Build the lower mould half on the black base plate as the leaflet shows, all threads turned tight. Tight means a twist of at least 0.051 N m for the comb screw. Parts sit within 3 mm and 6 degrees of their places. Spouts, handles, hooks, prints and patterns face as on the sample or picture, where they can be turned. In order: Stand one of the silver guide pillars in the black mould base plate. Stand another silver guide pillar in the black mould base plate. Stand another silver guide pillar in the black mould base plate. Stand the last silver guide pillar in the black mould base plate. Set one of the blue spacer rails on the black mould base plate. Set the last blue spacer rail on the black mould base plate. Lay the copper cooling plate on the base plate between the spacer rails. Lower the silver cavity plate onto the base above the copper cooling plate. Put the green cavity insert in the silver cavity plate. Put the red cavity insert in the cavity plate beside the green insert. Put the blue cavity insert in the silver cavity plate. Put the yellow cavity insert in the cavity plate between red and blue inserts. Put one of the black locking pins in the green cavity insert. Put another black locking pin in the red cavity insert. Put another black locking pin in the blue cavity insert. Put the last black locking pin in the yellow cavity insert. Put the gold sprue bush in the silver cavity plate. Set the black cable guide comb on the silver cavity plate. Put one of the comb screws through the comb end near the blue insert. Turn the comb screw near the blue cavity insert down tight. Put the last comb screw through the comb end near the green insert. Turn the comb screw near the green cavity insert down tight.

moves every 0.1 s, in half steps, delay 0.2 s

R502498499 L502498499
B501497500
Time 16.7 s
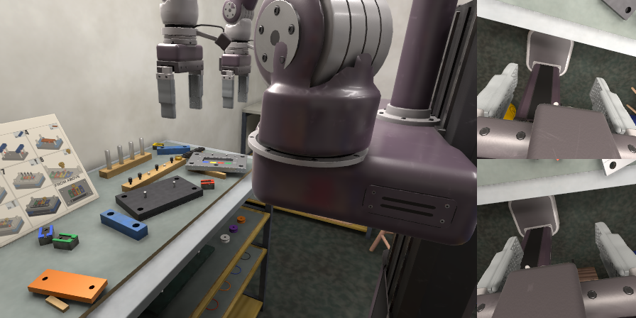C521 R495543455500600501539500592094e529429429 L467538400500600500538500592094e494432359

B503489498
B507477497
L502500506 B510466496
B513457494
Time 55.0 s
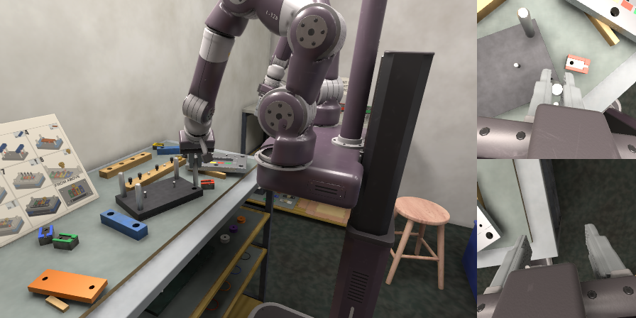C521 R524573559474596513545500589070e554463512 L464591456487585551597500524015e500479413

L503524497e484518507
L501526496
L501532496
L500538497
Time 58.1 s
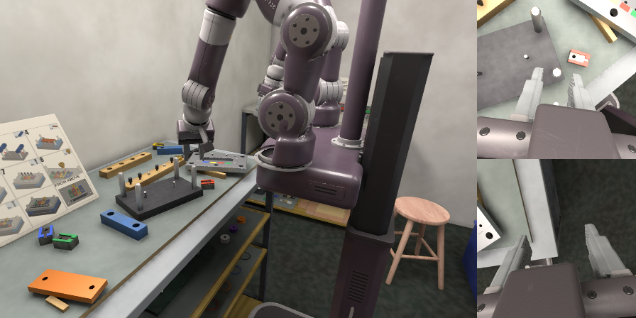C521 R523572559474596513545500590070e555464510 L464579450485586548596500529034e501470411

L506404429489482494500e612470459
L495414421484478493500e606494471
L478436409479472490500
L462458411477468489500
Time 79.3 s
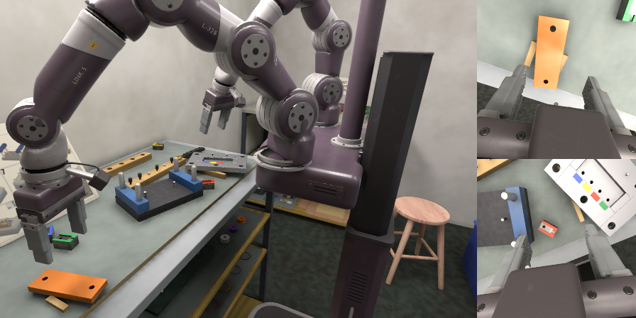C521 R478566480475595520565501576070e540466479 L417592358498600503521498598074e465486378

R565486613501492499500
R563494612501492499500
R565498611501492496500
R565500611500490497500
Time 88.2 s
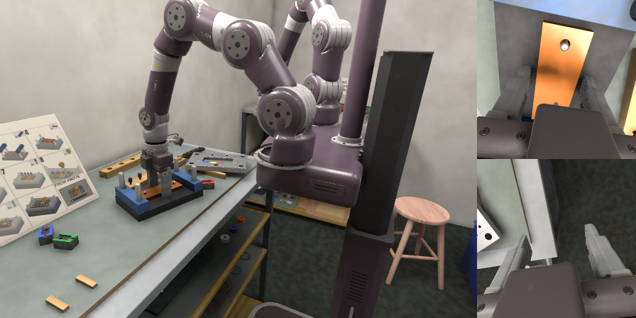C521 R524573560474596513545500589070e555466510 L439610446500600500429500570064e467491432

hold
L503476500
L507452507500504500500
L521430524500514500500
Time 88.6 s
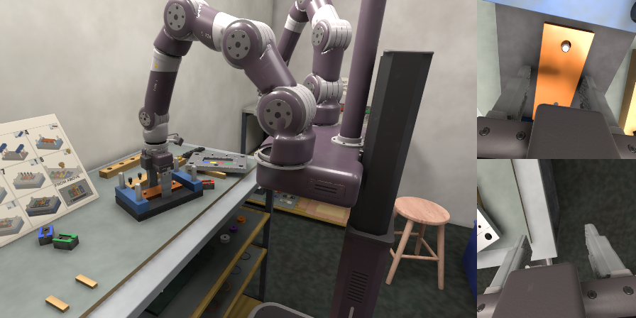C521 R524573560474596513545500589070e555466510 L439609446501600500429500570064e467491431

L538416544500522500504
L552414564500532500500
L562424577500538500500
L572448589499544499500
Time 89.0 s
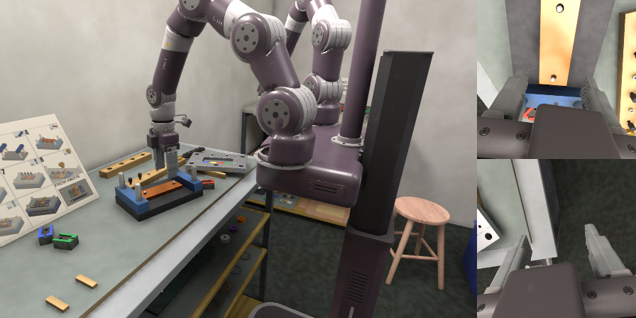C521 R524573560474596513545500589070e555466510 L445593453500600500438500579068e476481431

L579474596500548497500
L582498599501550499500
L580518598501550499500
L577536592501548499500
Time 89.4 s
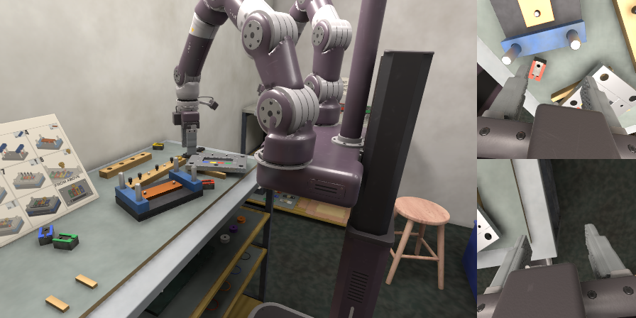C521 R524573560474596513545500589070e555466510 L460584473499600499468500595068e490475438

L572548584501542499500
L554544562501532499500
L534534540501522499500
L517518517
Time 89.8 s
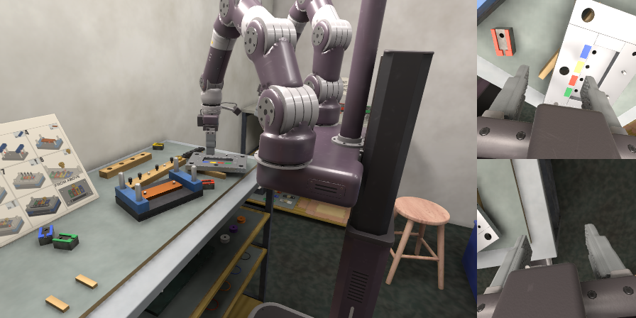C521 R524573560474596513545500589070e555466510 L475592493499600499501501600068e496481452

L507506501
L503500497
hold
L501502499
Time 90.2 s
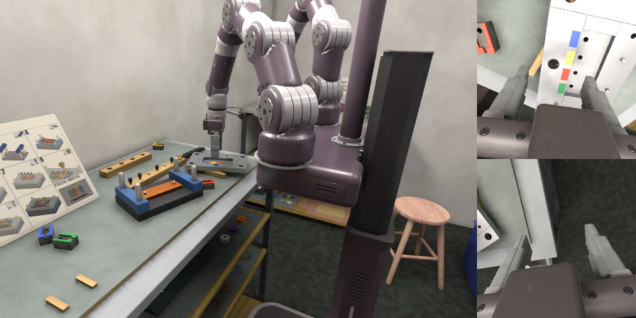C521 R524573560474596513545500589070e555466510 L478596496500600499507501600068e498486456

L500514500
L500530500500500500492
L500542497
L500546497
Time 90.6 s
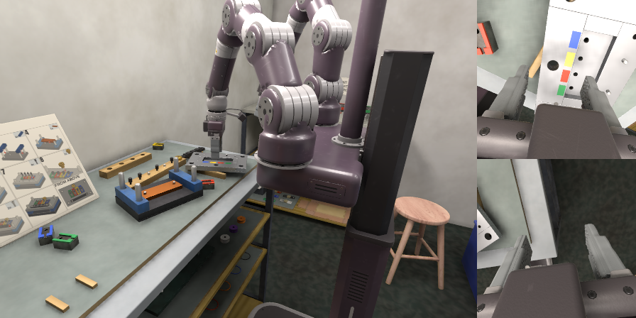C521 R524573560474596513545500589070e555466510 L478598497500600499507501600063e498487457

L501540499
L501528499
L501514496
hold
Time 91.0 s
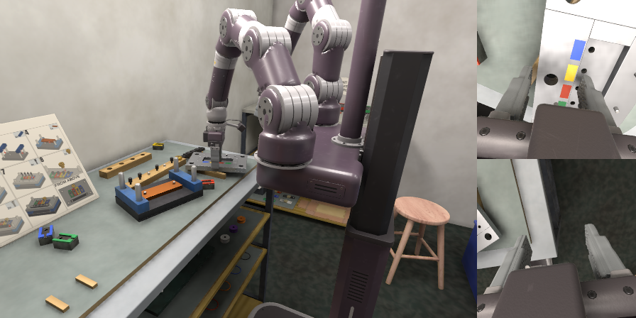C521 R524573560474596513545500589070e555466510 L478608497500600499507501600060e496493461

hold
L501496499501500499479
hold
hold
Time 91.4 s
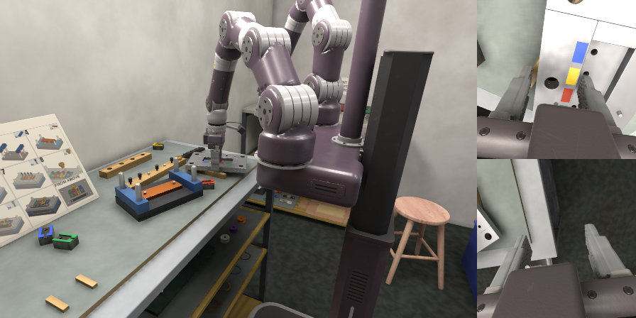C521 R524573560474596513545500589070e555466510 L478609497500600499507501600060e496494461

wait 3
L499478499
L499454499
L499418501503502503500
L499394499507508501500
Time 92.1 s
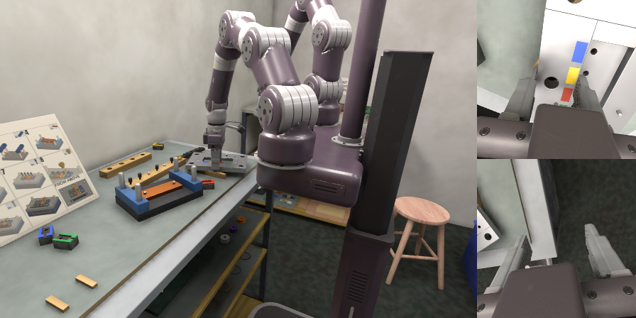C521 R524573560474596513545500589070e555466510 L478608496501600498508502600047e496494461

L494390489507522499500
L483416477506538500500
L473450467504554501500
L468472459504566501500
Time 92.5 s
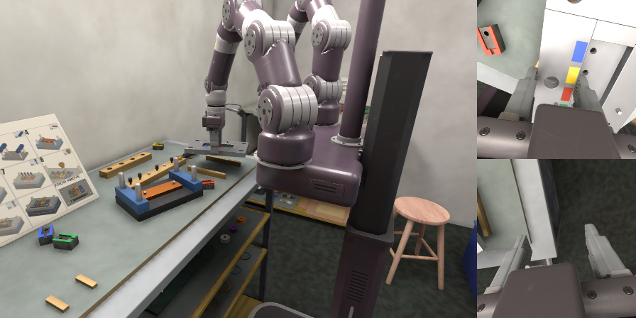C521 R524573560474596513545500589070e556465509 L478590495501600497517503599047e498482454

L468480456506570500500
L469482455504568499500
L470482453504568499500
L470482453503568497500
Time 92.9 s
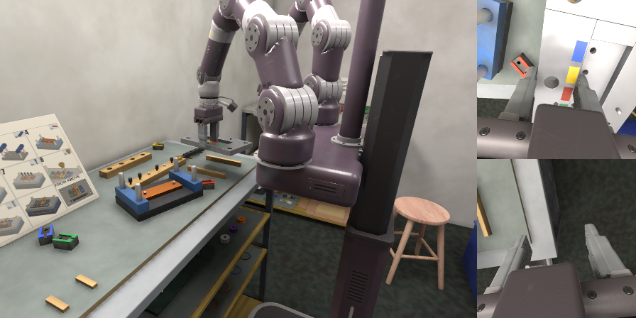C521 R523573560474596513545500589070e555466509 L471585487499600498562502578048e497477446

L469482455501568499500
L469484455501568499500
L470484453501568496500
L472486452501568496500
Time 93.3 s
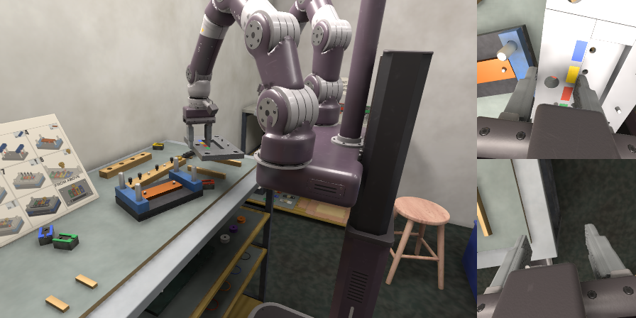C521 R524573560474596513545500589070e555466510 L464583477498600499594502533048e494474440

L472490452500570497500
L472494452499568496500
L470494453499566496500
L473496456497562497500
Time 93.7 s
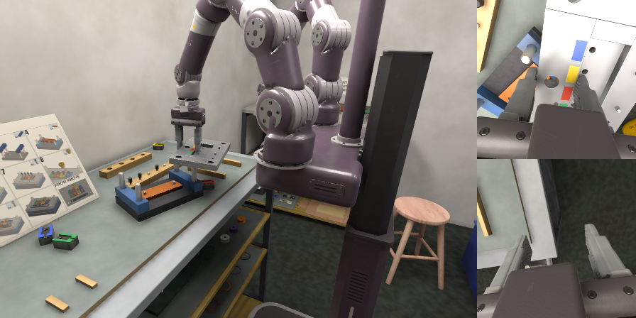C521 R524573560474596513545500589070e555466510 L457583467498600500597502477048e491473435

L482496465497550497500
L489494475497532497500
L497492486496514496500
L503490494
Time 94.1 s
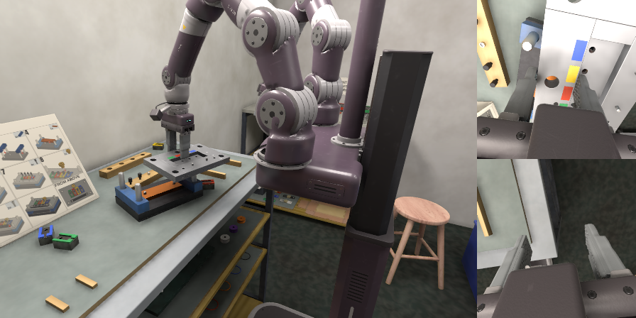C521 R523573560474596513545500589070e555466510 L451584458498600501575502434048e487473430

hold
hold
L483490494496500493500
L460492491493500490500
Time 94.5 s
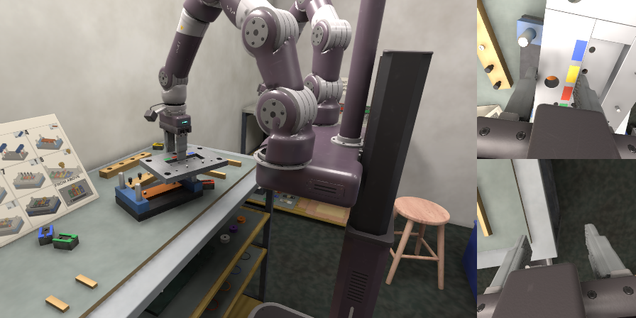C521 R524573560474596513545500589070e555466510 L450584457498600501571502430048e486473430

L443494491493500490500
L436494490493500493500
L441494488493500493500
L448494490496500493500
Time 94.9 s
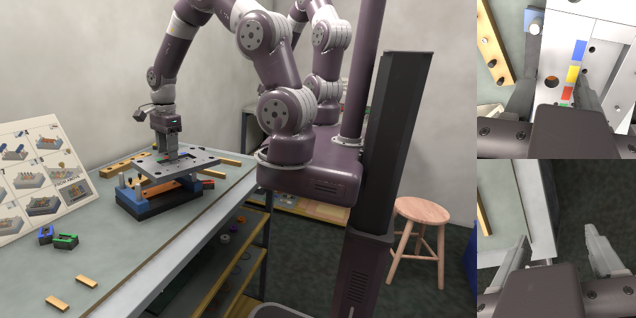C521 R524573560474596513545500589070e555466510 L442585456503600498571497429048e480477431

L469500491
L490506496
L503510497
L504508499
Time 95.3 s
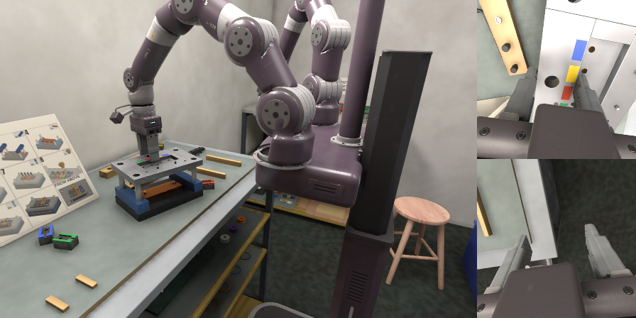C521 R523573560474596513545500589070e556465509 L431586454506600497570493429048e473482431

L503502497496500499500
L503494497
hold
hold
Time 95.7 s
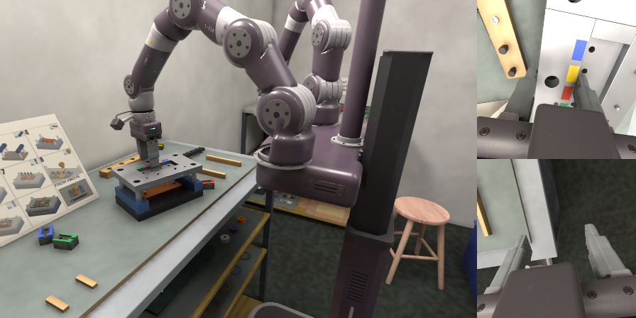C521 R524573560474596513545500589070e556466509 L431590454506600497571494430048e471485431

L503502497
L503518497
L503528497496500496500
L503528497
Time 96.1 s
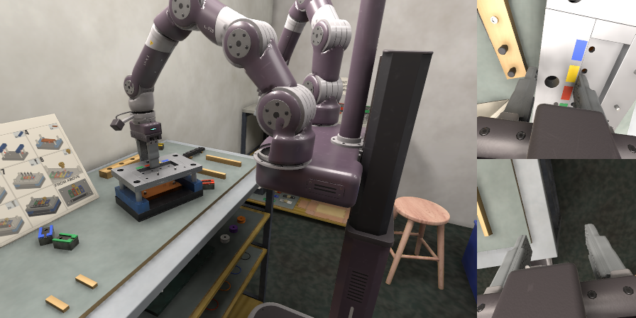C521 R524573560474596513545500589070e555465509 L431591454506600496571493430048e471485432

L503522497
L503512497
L503500497
hold
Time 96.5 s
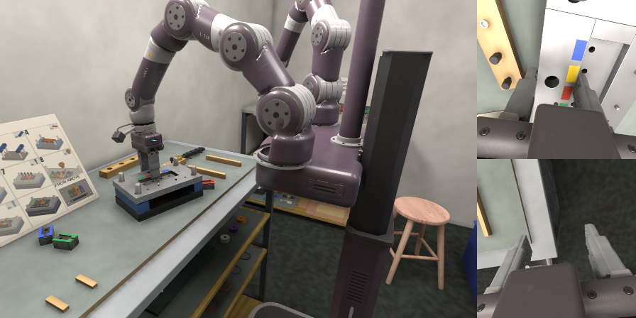C521 R523573560474596513545500589070e555466509 L430600454507600496571493430048e467491434

hold
hold
L503494497
L503500497501500501512
hold
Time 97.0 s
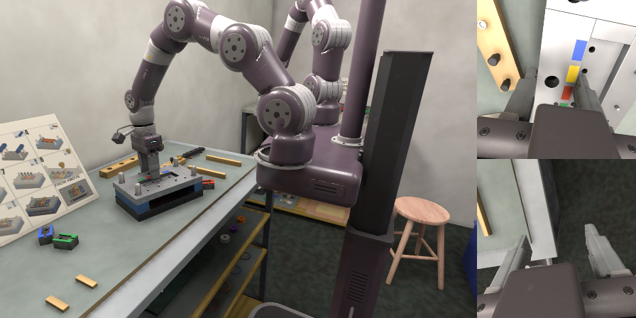C521 R524573560474596513545500589070e555466510 L430600454507600496571492430048e467491434

hold
hold
hold
hold
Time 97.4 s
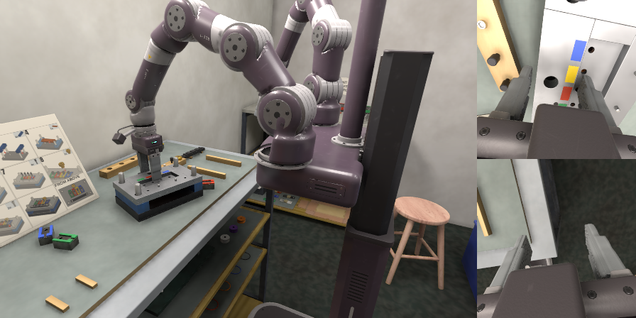C521 R524573560474596513545500589070e555466510 L431600454506600496571493430060e467491434

L503498497
hold
hold
L500480497
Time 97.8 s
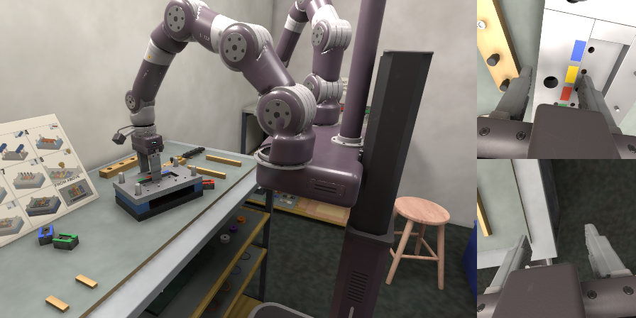C521 R524573560474596513545500589070e555466510 L431600454507600496571493430060e467491434

L499462493500494500500
L489452475500474500500
L478454452501456501500
L469454435501440501500
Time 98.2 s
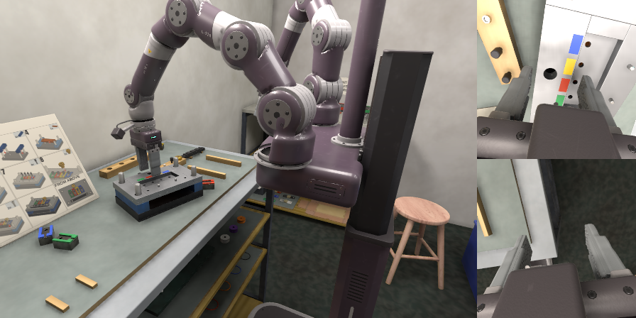C521 R524573560474596513545500589070e555466510 L430595453507600496574493433060e468489433

L465456428500432503494
L463464426499428501500
L463476426499428501500
L463488426499428501500
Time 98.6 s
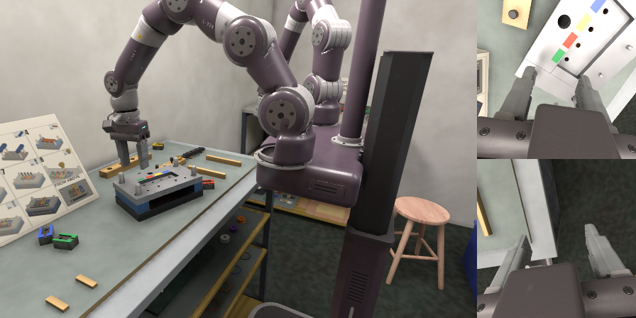C521 R524573560474596513545500589070e555466510 L423586439506600500596495473054e469483423

L462494425499428501500
L462500425497430503500
L462502425497430503500
L463510426497428503500
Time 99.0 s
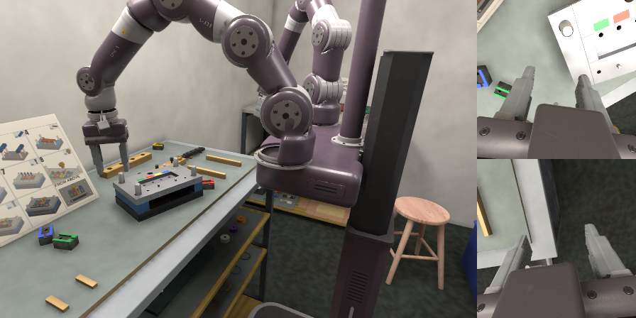C521 R524573560474596513545500589070e555466510 L415583422504600503596495528054e466482413

L465520425497428503500
L465532425497430503500
L463546426497430503500
L465558428496432501500
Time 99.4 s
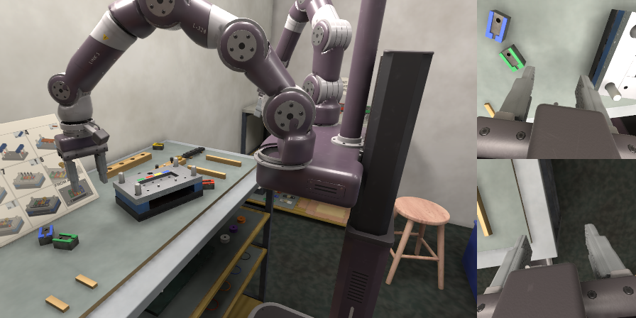C521 R524573560474596513545500589070e555466510 L407587406501600502567497574054e461486405

L468564433496438501500
L476552450499452501500
L486536469499470501500
L496516484499486501500
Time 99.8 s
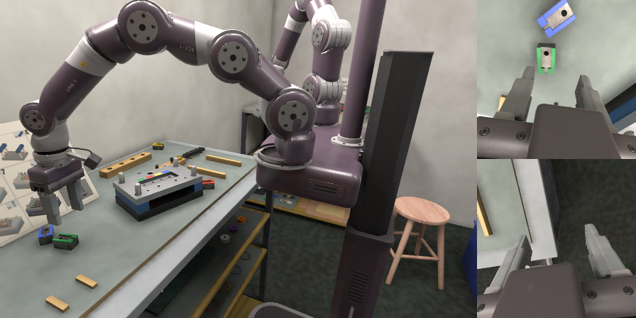C521 R523573560474596513545500589070e555466510 L399600391501600501524499597054e454498397

L501504496499496501500
hold
hold
hold
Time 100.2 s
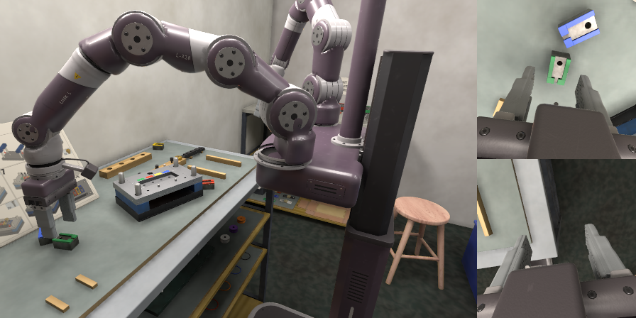C521 R524573560474596513545500589070e555466510 L398603388500600500514500599054e451502394

hold
L501496501
hold
hold
hold
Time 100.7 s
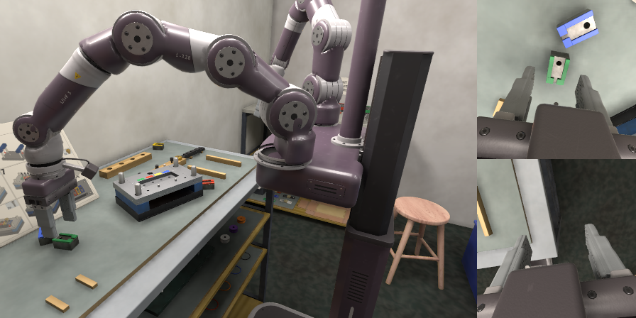C521 R524573560474596513545500589070e555466510 L398603388500600500514500599054e452502395

L504518501
L508538503500500500486
L506542503
L503534500
L503518500
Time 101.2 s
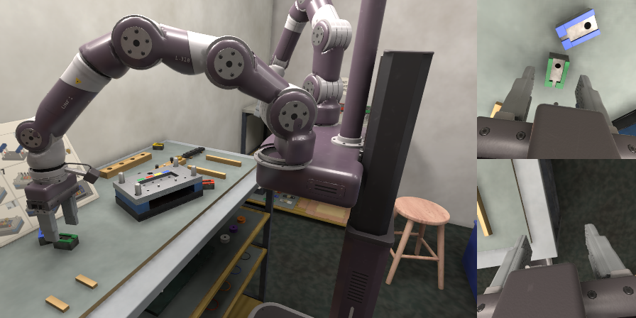C521 R524573560474596513545500589070e555466510 L398607389500600500514500599049e451505395

hold
L503498500
L503498500500500503479
hold
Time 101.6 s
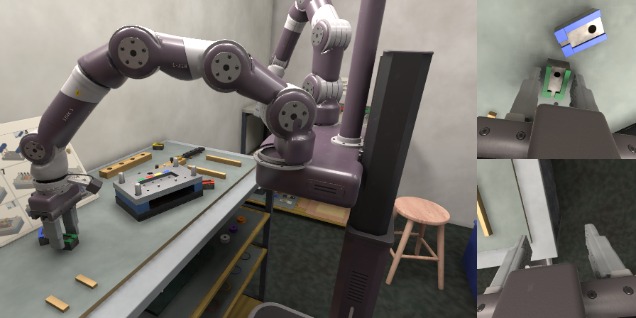C521 R524573560474596513545500589070e555466510 L399612389500600500514500599040e449508395

L501498499500500500500
hold
hold
hold
